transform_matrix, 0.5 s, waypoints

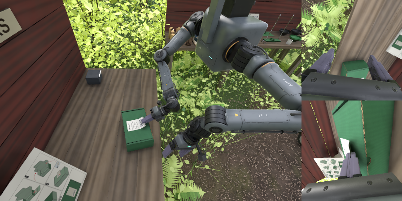R 509 187 102, 87 1 -50, -50 -1 -87, 0. L 422 460 183, 43 1 -90, 90 1 43, 88. Base. Camera 612 731 855, -18 -68 -72, -97 23 2
right matrix: 0.013 -0.495 0.869 0.509 -1.000 -0.008 0.010 0.187 0.002 -0.869 -0.496 0.102; gripper: 0.000
left matrix: -0.017 0.904 0.427 0.422 1.000 0.014 0.010 0.460 0.003 0.428 -0.904 0.183; gripper: 0.088
base: 0.000 0.000 0.000

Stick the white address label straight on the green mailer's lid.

right matrix: 0.019 -0.498 0.867 0.509 -1.000 -0.011 0.016 0.187 0.001 -0.867 -0.498 0.104; gripper: 0.016
left matrix: -0.017 0.904 0.428 0.422 1.000 0.014 0.010 0.460 0.003 0.428 -0.904 0.183
